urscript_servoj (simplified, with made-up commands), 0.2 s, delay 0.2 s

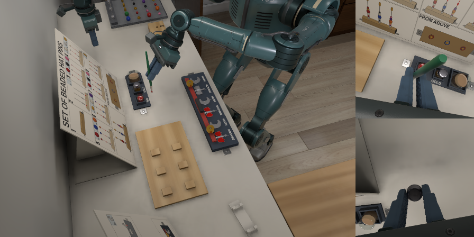R joints 110 46 -106 60 -77 95 -143, 564 -390 119, 1 0 -100, -41 -91 0, 24. L joints 103 10 -90 83 -106 72 -126, 567 -65 146, 53 -22 -82, -38 -92 0, 7. Torso joints 248. Base. Camera 1025 535 843, -43 -45 -78, -70 72 -3
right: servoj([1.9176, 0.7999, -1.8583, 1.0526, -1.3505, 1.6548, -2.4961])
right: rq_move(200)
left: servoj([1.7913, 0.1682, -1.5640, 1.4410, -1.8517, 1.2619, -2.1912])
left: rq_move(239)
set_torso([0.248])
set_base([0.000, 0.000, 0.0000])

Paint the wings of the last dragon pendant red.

right: servoj([1.9171, 0.8001, -1.8581, 1.0517, -1.3498, 1.6549, -2.4970])
right: rq_move(215)
left: servoj([1.7001, 0.0726, -1.5556, 1.2415, -1.8065, 1.1106, -2.5189])
left: rq_move(254)
